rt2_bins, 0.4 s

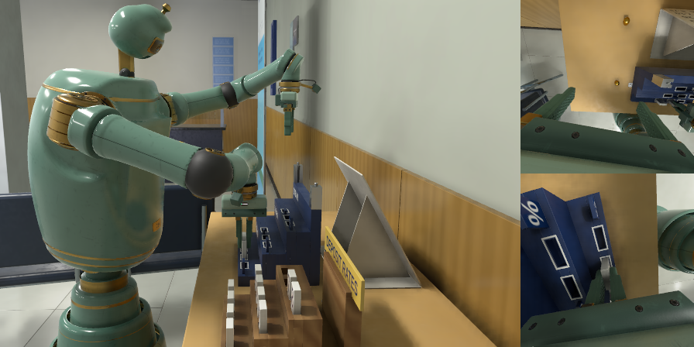R 393 -25 65, 0 0 -100, -98 -18 0, 11. L 477 352 323, 0 0 -100, 0 -100 0, 110. Base. Camera 580 -1152 441, -13 98 -17, 99 13 1

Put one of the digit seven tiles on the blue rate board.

0 128 128 122 128 128 128 255 128 128 128 128 128 128 0 128 128 128
